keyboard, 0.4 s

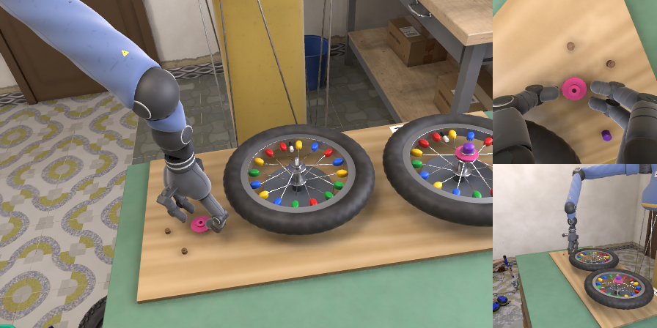R -194 750 649, 1 100 0, -83 1 56, 48, tips 0 -36 159, 15 34 160, -15 35 160. Camera 789, -8 67 74, 99 11 0

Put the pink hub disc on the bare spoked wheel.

> d1 f2 q1 x1
